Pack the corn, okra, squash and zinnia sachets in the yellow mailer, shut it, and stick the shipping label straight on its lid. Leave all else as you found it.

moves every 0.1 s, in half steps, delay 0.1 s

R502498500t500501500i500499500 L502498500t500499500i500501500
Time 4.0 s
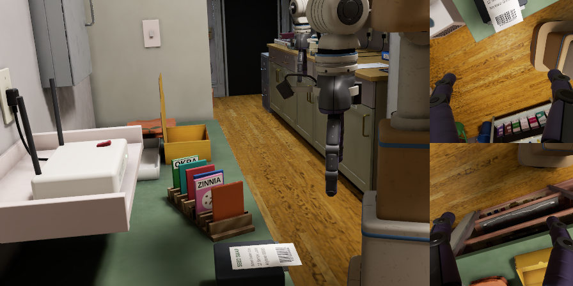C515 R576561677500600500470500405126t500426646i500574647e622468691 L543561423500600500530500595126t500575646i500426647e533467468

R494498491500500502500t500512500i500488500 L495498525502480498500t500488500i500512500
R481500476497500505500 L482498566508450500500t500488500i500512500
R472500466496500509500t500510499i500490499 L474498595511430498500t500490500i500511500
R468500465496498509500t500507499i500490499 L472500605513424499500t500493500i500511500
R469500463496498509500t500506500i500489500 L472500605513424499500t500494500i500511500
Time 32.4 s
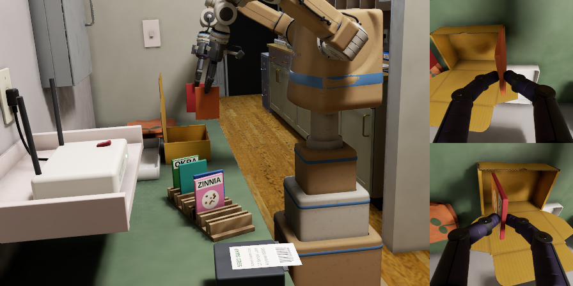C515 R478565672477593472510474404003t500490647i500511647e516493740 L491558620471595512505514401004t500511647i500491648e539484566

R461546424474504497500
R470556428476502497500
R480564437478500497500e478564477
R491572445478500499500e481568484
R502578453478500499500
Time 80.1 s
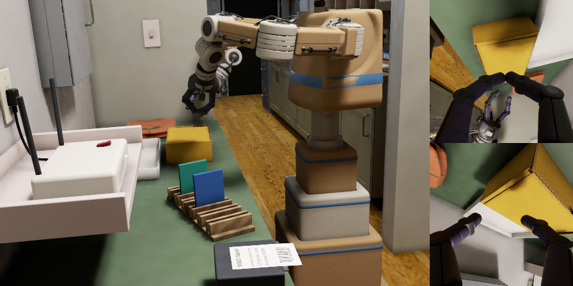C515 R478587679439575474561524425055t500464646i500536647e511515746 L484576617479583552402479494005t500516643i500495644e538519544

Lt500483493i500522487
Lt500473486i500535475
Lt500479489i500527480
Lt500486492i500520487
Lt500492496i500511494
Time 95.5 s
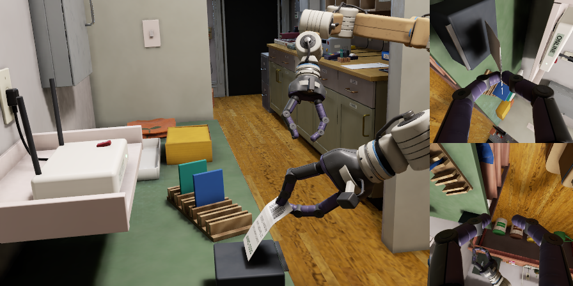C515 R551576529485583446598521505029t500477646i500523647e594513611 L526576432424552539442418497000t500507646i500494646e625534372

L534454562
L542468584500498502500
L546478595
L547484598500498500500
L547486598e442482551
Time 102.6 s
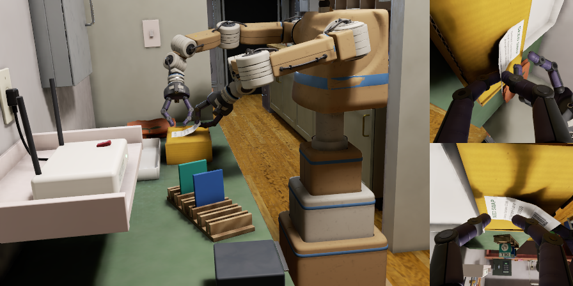C515 R463595657503582443600501507029t500477646i500523647e513524721 L482593652434564538429430495000t500507645i500494646e527539570

R505518497 L500498500500500490500
R504512501 L502496500
hold
hold
hold
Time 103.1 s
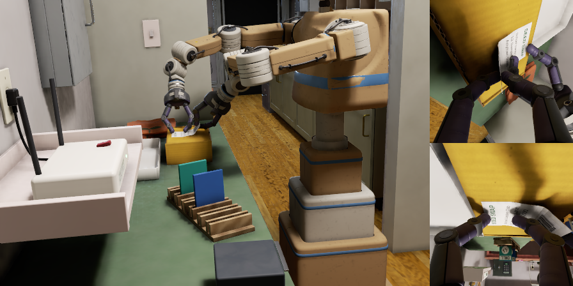C515 R463599655503582442600501507029t500477646i500523646e514527718 L482594652439569538424435495000t500507645i500493647e527538570

Lt500497499i500504499
Lt500499500i500501500
Ri500501502 Lt500502500i500498500
Rt500499500 Lt500504500i500496500
Lt500508500i500492499
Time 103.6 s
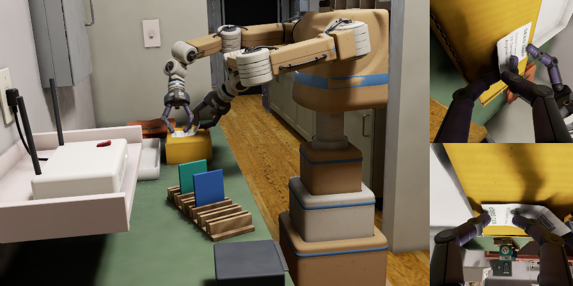C515 R463599655503582442600501507029t500477646i500523646e514527718 L482594652439569538424435495000t500507646i500492648e527538570

Rt500499501 Li500494498
Li500496497
Rt500498501i500500501
Ri500499501 L510492500i500502497
Rt500497501 L516486499
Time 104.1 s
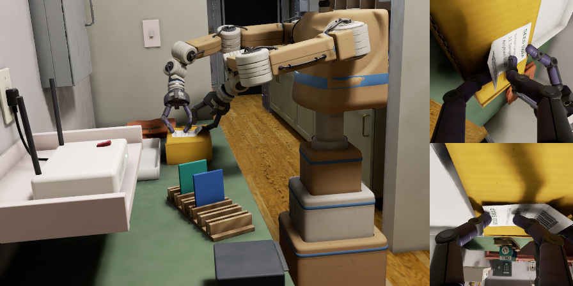C515 R463599655503582442600501507029t500478646i500524647e514527718 L481595652439569538424435495018t500515646i500480647e526538570

L522480501i500505498
R505508503t500497501i500496500 L528478504i500506498
Ri500493499 L536474505i500508497
Rt500499500i500493499 L542474503500500498500
Rt500499500i500497499 L548474496500500498500i500504499
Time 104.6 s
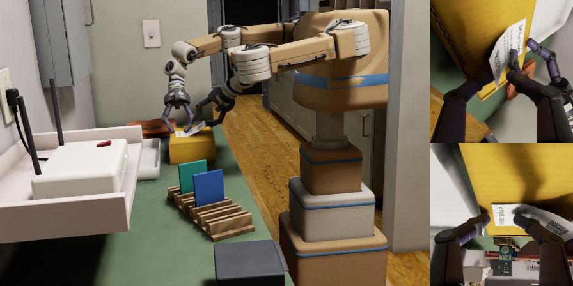C515 R463599655503582442600501507031t500476646i500524647e514527718 L486591652439569538424435495014t500515646i500485646e526536571

L558468487e496452509
L554470487i500503499e493442507
Rt500501500 L530482492
Li500500501
Ri500500501 L500498500i500499500
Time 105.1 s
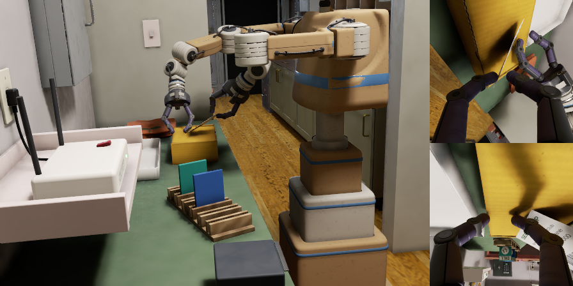C515 R464599655503582442600501507029t500476646i500521646e514528718 L498585650439569539424435495010t500515646i500488645e525526574

Li500498500
Ri500500501 Li500498500
Ri500501502 Li500498501
hold
Li500499501
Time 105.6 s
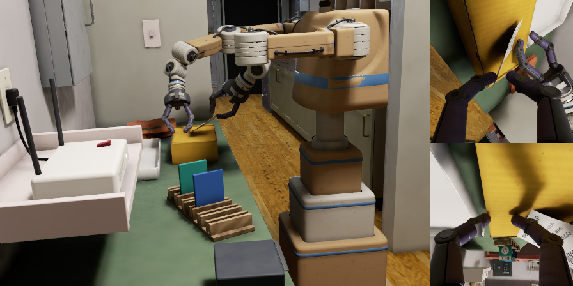C515 R464599655503582442600501507028t500477646i500522646e514528718 L497585650439569538424436495012t500515646i500486646e525526574

Li500499501
Ri500502502
hold
hold
Ri500503501 Li500501500
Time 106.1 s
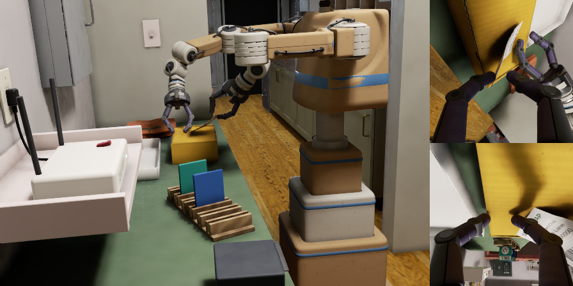C515 R464599655503582442600501507028t500477646i500522646e514527718 L497585650439569538424436495014t500515646i500484647e525526574

L504498501499502506500t500496500e500500500
L508500502500502512500e500494508
L510502500499502514500t500496500e498494510
R504502503i500503502 L508500500499504514500t500496500e501496504
R505488505500502500500 Lt500496500
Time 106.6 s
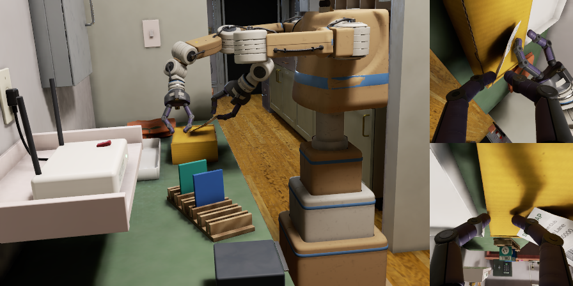C515 R463599655503582442600501507029t500477646i500522646e514528718 L498586650435565539429430497009t500511646i500485647e524524575

R503470513500504500500 Lt500496500
R503456535500504502500i500501500 Lt500499500i500502499
R506454560i500499499 L506494501500500502500t500498499i500507498
R505464573 L504482503499500506500t500497498i500509497e500478508
R509480567i500499499 L499470504500500510500t500496498i500508497e499452516
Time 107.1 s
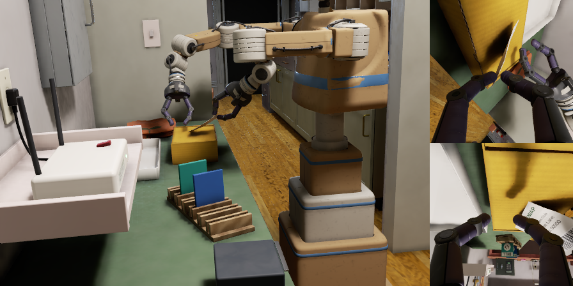C515 R463592662501582443600501504031t500477646i500524647e513523728 L498585650433563540431428497003t500507645i500487646e524524576

R508488542 L496462501500498512500t500498499i500505498e503444523
R507494516 L494460501500500512500i500504499e505448515
R504498501 L484462501500500512500t500498499e506468499
L471466500500500510500
L465470501500500508500t500497499
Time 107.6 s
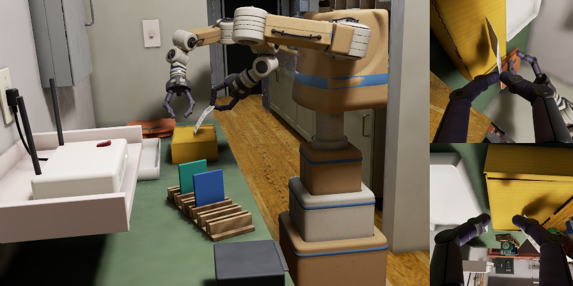C515 R463589671501582442600501504030t500477646i500523646e513521736 L495577651427556540438421498000t500506645i500491645e525511580

L463472501500500508500i500504498e501518465
L479482502e501518476
L496492501500500502500i500505498e500510490
L504496501e499506496
Lt500497499
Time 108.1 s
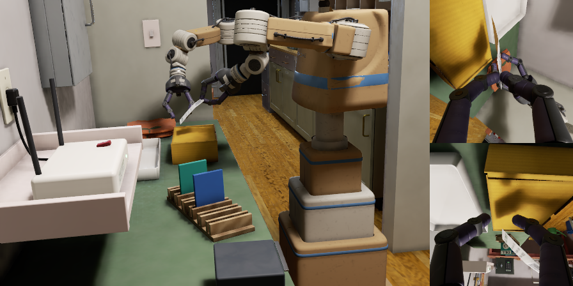C515 R463589671502582442600501504030t500477646i500523646e513521736 L487572651424552539442418498000t500505645i500491645e526513575

hold
hold
R506498499
L506496499
hold
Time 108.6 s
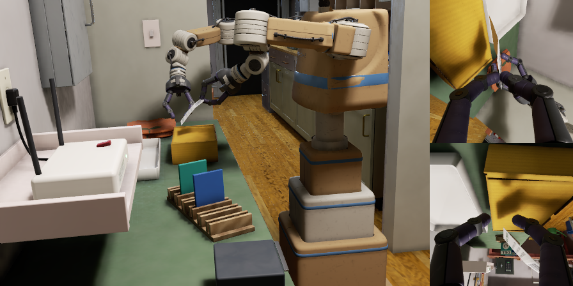C515 R464589671502582442600501504030t500477646i500523646e513521736 L487572651424552539442418498000t500505645i500491645e526513575

R504498499 Lt500496499
hold
hold
R508498500 L498516500502502500500i500506498
R511496498 L492536500504506503500
R511498498 L486544497504506503500
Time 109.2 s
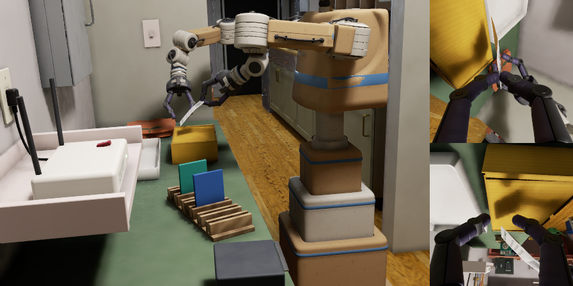C515 R464590671502582442600501504030t500477646i500523646e513521737 L487574651425552540442418498000t500505645i500491646e526515574

R511498496 L487542495504506503500t500496498
R513498499 L495536497504504503500i500507497
R513496499 L502530498504504503500
R512496500 L508526500
R513498499 L513522499
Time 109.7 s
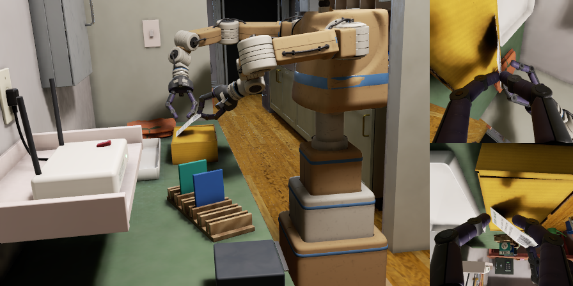C515 R466590670501582442600501504030t500477646i500523646e514521739 L484585650425549545444417498000t500505645i500491646e528529563

R513498499 L513520499500500498500
R512498492 L512520500501500494500
R513504468 L514520503501500494500
R515510440 L512518500499500494500
R514522431 L510516500500500492500
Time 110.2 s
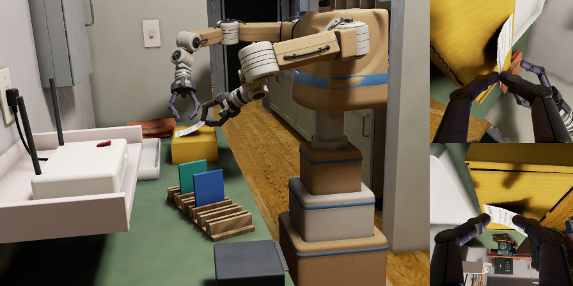C515 R469591666502582442600501504030t500477646i500523646e514522739 L487591651427552545441419498000t500505645i500491646e529534562

R513532439 L506514499502500492500
R508532463 L504512499502500492500
R506524483 L504512499499500494500
R503516496 L504506501
R504514501
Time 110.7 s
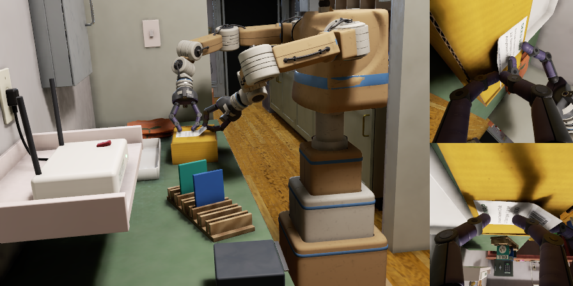C515 R470598654502582442600501504030t500477646i500523646e513527729 L488596650431556545436423497000t500505645i500491646e529536563

R504508503
hold
Rt500498501
hold
Rt500497501 Lt500497499i500505498
L502494500t500499500i500502500
Rt500496501 L500494502500500498500t500501500i500499500
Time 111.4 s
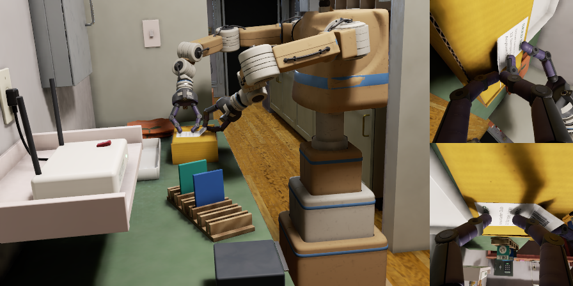C515 R470599654501581442600502504028t500478645i500523646e513528729 L488596650431556545436423497000t500505645i500491646e529536563

L498494502502502490500t500503500i500497500
L496494501502502480500t500505500i500494500
L492496500505504466500t500509500i500492500e496464499
Rt500496502 L492500500507504455500i500492500
L492500498509504449500i500493501
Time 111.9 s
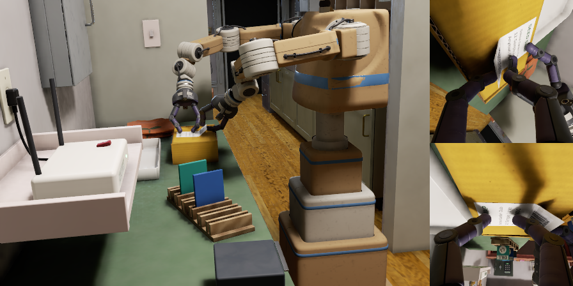C515 R470599654501581442600502504029t500477645i500523646e513528729 L487596651447569549420440497013t500514646i500484645e528530562

Rt500495502 L494500499509504449500i500495501
L496498499508504451500i500497501
L502498500505502458500i500498501
L508496500504502470500
Rt500494502 L514494501505502485500i500498501
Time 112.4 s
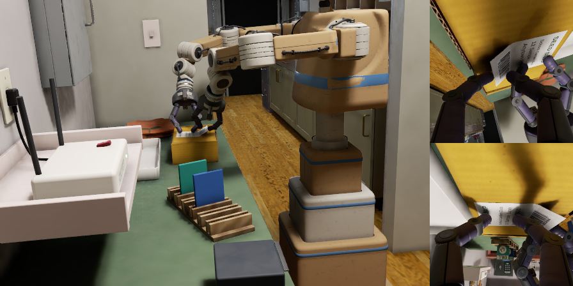C515 R470599654501581442600502504029t500478646i500523646e513528729 L487596650477580555403475496017t500515646i500481647e528527564

L516494499503500495500i500504500
Rt500494502 L516494501i500505500
L510494500
Rt500493502
hold
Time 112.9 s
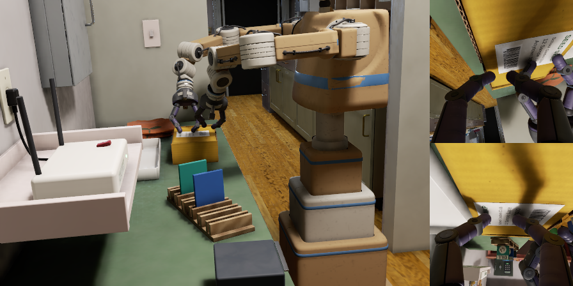C515 R470599654501581442600502504029t500477646i500523646e513528729 L490595650480580557402479496014t500515646i500484647e528527563

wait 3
L500498502
hold
Rt500492502
hold
hold
R504492503502500500500 L508472469498500502500
R506480501501500504500 L517448438497500504500
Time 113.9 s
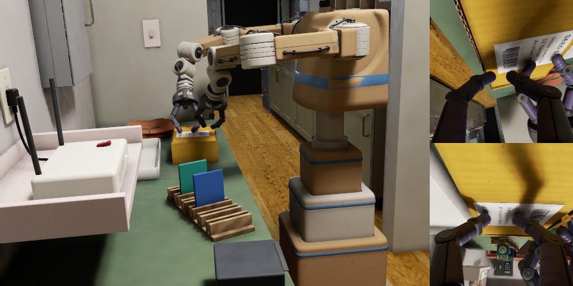C515 R470599654501581442600502504030t500477646i500523646e513528729 L490595651480580557402479496014t500515646i500485647e528527563

R519472496t500496501 L522436425497500505500
R536476495t500504499 L526438426497500504500
R546490495t500506498 L523436427495500503500
R546504493 L521436427495498503500e546456446
R532514494t500503499 L521436427495498503500
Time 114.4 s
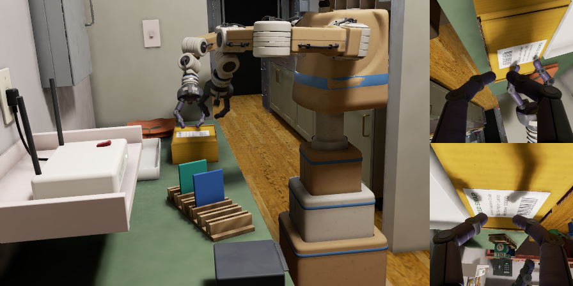C515 R476595653499582442600504504033t500474647i500523646e513526735 L494581632477581554403475496014t500515646i500485647e537518547

R517520495 L520442433495500503500
R506520499 L513462458
R504518501 L507484485
R502510502
R501504504 L502498502500500500500
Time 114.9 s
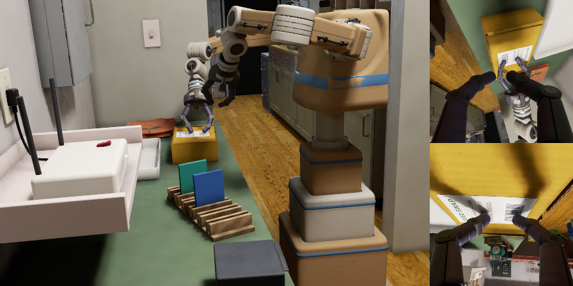C515 R480599652500582442600504504030t500476646i500523646e513530736 L498570619475582552404473496014t500515646i500485647e547511538

R502488502t500502500i500497500
R503466507t500505499i500492498
R505436524t500499500i500500501
R510418549
R517414567t500497501i500504501
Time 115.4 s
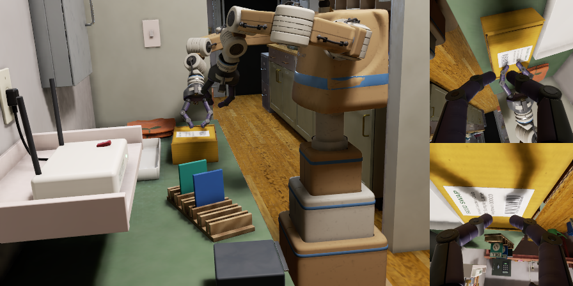C515 R480593654499582442600504504023t500479645i500519645e513526739 L498570618475581552404473496014t500515646i500485647e547511537

R521416576
R524422581e527452569
R525430579
R518456551
R509484518
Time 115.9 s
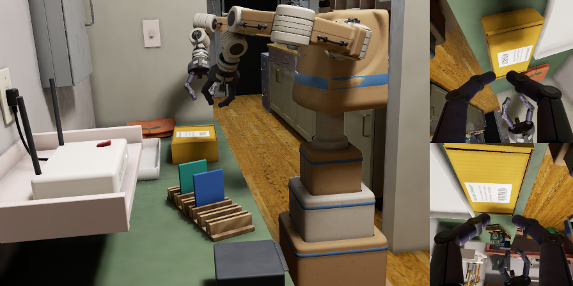C515 R485571675498582442600505504030t500476646i500523647e521513759 L498570619475582552404473496014t500515646i500485647e547511537

hold
hold
hold
hold
hold
R502496502 L504496501
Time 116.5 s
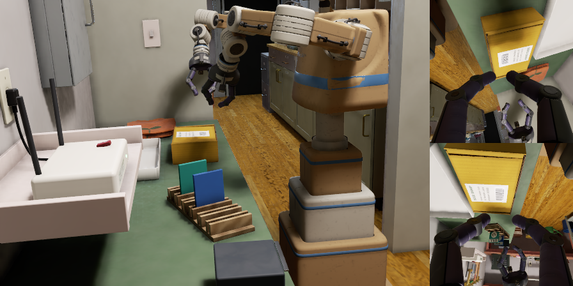C515 R486570676500582442600504504030t500476646i500523647e521513759 L498570619475582552404473496014t500515646i500485647e547511537

hold
hold
R502498500
hold
hold
hold
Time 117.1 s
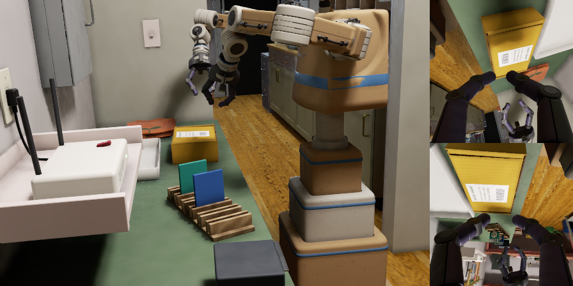C515 R485570676500582442600504504030t500476646i500523647e521513759 L498570619475582552404473496014t500515646i500485647e547511537

hold
hold
hold
hold
hold
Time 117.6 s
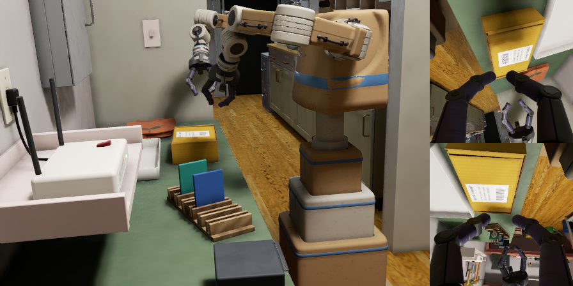C515 R485570676500582442600504504030t500476646i500523647e521513759 L498570619475582552404473496014t500515646i500485647e547511537

done
